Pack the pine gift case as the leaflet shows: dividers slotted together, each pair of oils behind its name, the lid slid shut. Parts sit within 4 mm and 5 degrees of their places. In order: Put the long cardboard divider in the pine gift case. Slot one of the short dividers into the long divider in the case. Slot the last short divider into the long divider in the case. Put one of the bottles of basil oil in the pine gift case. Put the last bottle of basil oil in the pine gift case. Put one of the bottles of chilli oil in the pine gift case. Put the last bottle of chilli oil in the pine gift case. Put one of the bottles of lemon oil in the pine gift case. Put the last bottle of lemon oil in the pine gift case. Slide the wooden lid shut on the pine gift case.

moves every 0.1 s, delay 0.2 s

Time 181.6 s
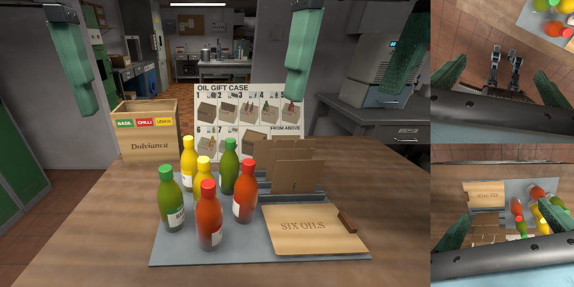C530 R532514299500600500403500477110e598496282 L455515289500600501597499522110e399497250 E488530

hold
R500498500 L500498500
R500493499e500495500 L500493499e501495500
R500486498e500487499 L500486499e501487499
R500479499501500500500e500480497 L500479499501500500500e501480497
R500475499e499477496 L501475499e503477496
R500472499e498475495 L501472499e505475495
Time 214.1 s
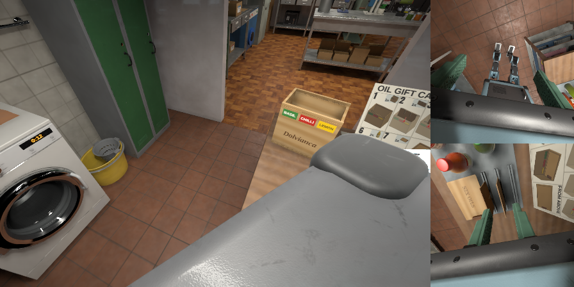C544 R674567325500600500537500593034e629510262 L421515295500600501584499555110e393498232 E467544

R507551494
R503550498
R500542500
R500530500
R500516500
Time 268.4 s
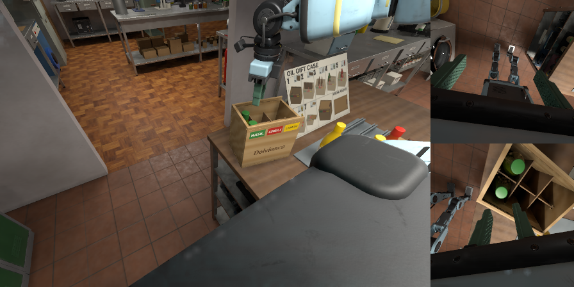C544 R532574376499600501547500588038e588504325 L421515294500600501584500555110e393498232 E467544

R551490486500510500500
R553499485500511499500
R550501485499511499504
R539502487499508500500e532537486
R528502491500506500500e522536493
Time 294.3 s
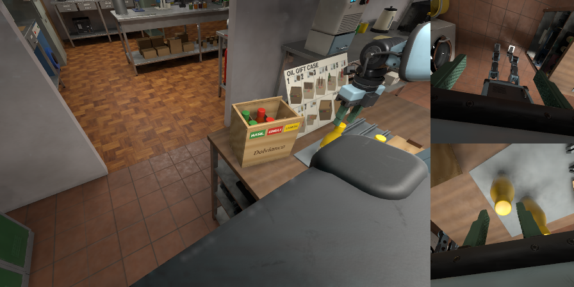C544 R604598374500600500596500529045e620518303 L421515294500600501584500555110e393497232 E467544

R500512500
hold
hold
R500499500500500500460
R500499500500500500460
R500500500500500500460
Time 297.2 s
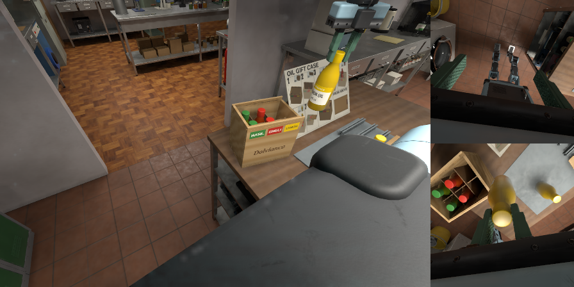C544 R581550387499600500600501493028e598497311 L421515294500600501584500555110e393497232 E467544

R463498520500517499500
R465498518501515500500e472506519
R473498515501512500500e482511516
R481498510500509500500e487511514
R490498505500505500500e493506507
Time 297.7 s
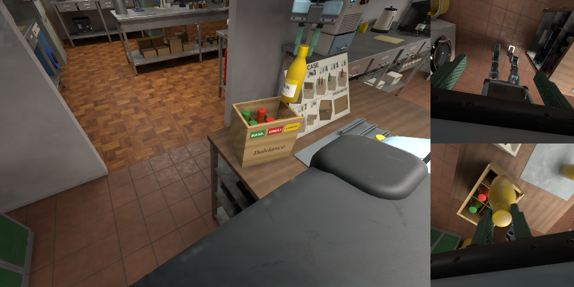C544 R561550398500600500592500461028e580496323 L421515294500600501584500555110e393497232 E467544

Re498501501
hold
R500499499500500500500
R500500500
R501509500499500501500
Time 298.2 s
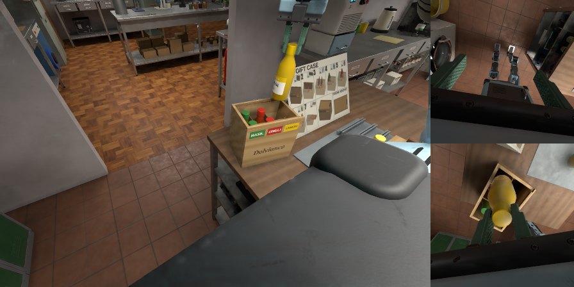C544 R556550401500600500589500453028e576499327 L421515294500600501584500555110e393497232 E467544

R502519501
R502524501
R501525500
R500525499
R500525499
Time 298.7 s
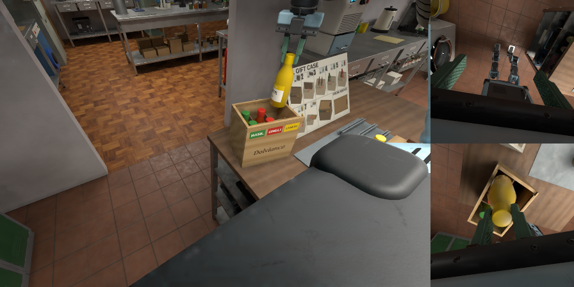C544 R556559402499600499588500453028e577502328 L421515294500600501584500555110e393497232 E467544

R500525500
R500526500
R500529500
R500533499
R500537499
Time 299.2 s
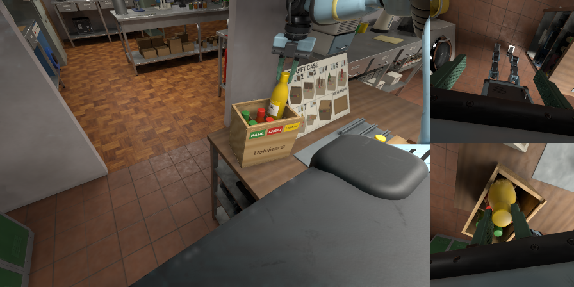C544 R556574402499600499588500453028e580505329 L421515294500600501584500555110e393497232 E467544

R500540499
R500536500
R500529500
R500522500
R500517499
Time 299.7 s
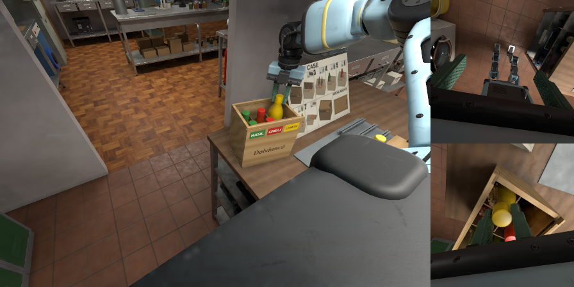C544 R556594401499600499588500453028e580512333 L421515294500600501584500555110e393497232 E467544

R500514499
R499513499
R499508500
hold
hold
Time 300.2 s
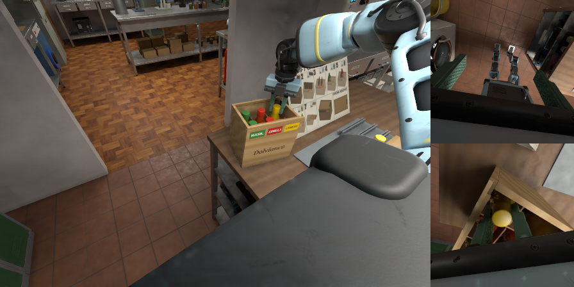C544 R556604401499600499588500453028e579517335 L421515294500600501584500555110e393497232 E467544

hold
R500500499500500500514
R500500499500500500505
hold
hold
hold
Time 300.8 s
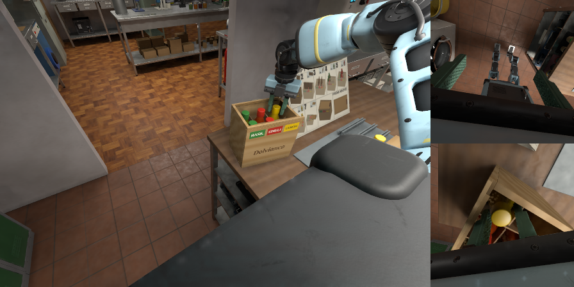C544 R556604401499600499588501453033e579517335 L421515294500600501584500555110e393497232 E467544

R501500500
hold
hold
hold
R500485500
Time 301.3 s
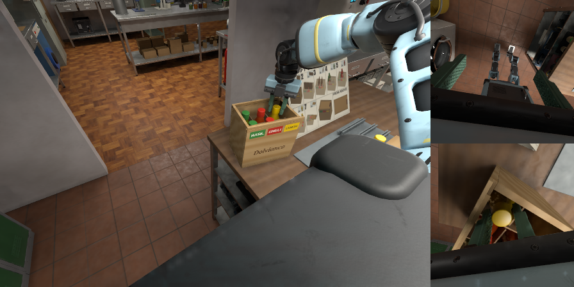C544 R556604401499600499588500453033e579517335 L421515294500600501584500555110e393497232 E467544

R500469500
R499456500
R500451499
R501448499
R504449498499500500505
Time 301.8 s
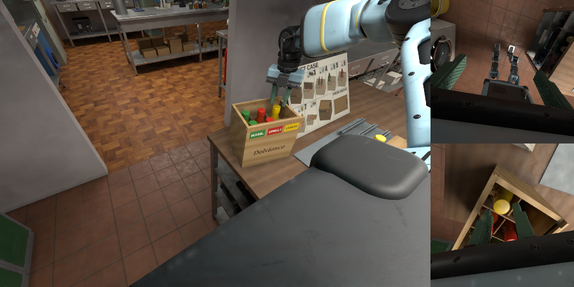C544 R556593401499600499588501453033e580512333 L421515294500600501584500555110e393497232 E467544

R512453493499499500500e511487487
R522460487500498500500e521488483
R534473480500497500500
R542485475500496499503
R544496473500495499500
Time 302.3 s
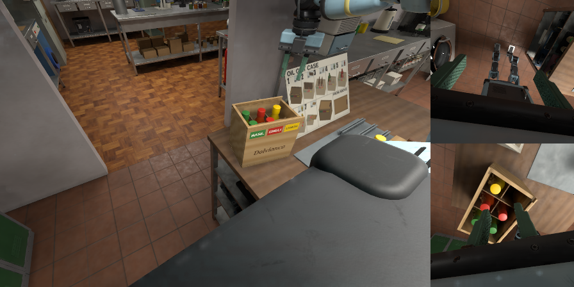C544 R561567398499600499589501455038e585503326 L421515294500600501584499555110e393497232 E467544

R545500473500495500503
R545502473499495500500
R545502472499495499503
R545502472500496499500
R545502472500496499503
